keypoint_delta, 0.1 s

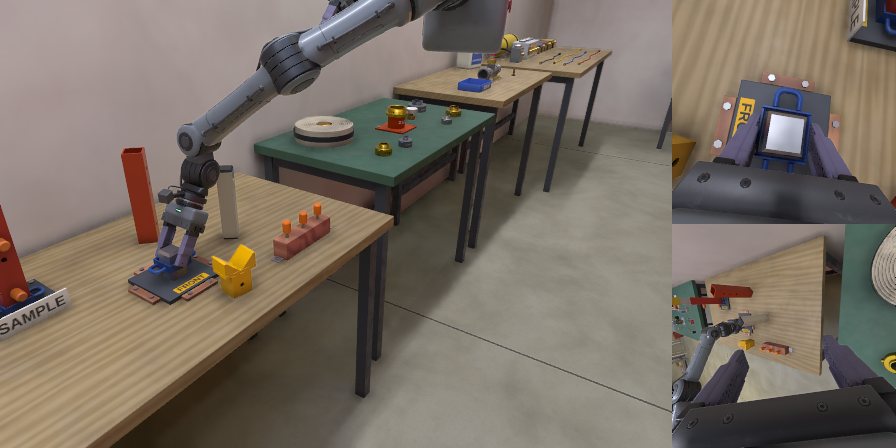R -17 150 1612, -45 79 -41, 34 58 74, 94. L -375 569 957, -31 84 -45, -82 0 57, 59. Base. Camera 629, 0 45 89, 100 -1 0

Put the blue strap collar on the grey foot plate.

R500500500 L500520500508500494491501506 B500500500
